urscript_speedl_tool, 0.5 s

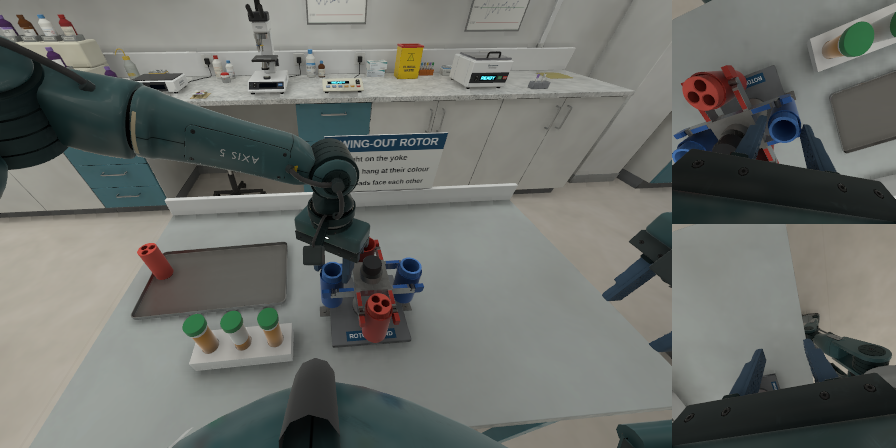R 369 288 153, 0 100 0, 8 0 -100, 53. L -7 374 291, 0 100 0, -88 0 47, 48. Base. Camera 521, 0 67 74, 100 0 0

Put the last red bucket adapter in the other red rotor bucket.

speedl(in_tool([0.000, 0.000, 0.000, 0.00, 0.00, 0.00]), a=5) # right
rq_move(131) # right
speedl(in_tool([0.015, 0.048, -0.048, 0.00, 0.00, 0.00]), a=5) # left
rq_move(138) # left
set_base([0.000, 0.000, 0.000])
